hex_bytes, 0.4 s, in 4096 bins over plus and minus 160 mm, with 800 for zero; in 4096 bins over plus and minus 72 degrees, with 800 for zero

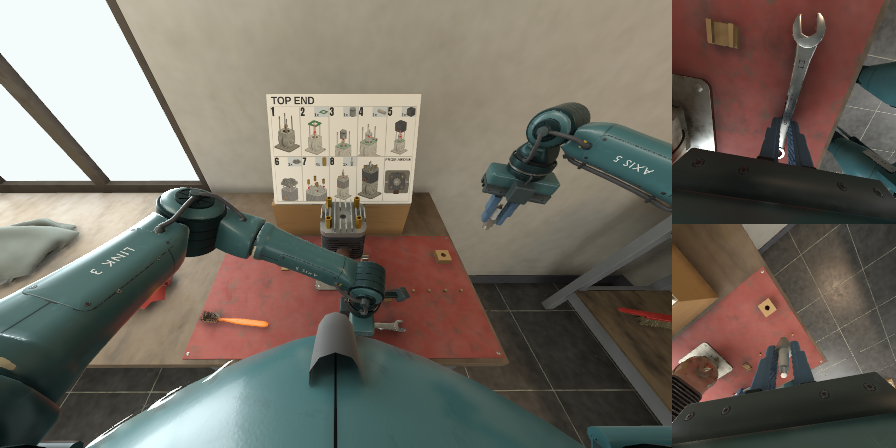R 362 360 370, 0 100 0, 93 0 -36, 19. L 51 568 208, -3 100 2, -5 2 -100, 12. Base. Head 0 46. Camera 590, 0 72 70, 100 0 0

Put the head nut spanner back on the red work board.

800800800800800800E8D80B803872800800800FFF800800800800800
